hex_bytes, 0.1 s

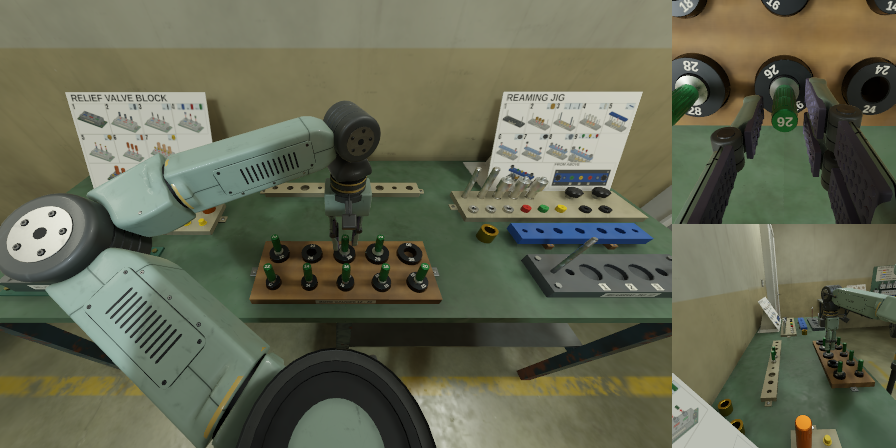R 21 389 331, 0 100 1, -100 0 0, 29. Base. Head 0 46. Camera 475, 0 72 69, 100 0 0

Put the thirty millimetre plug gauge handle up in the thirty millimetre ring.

7E6800773800800800C13800800800800800
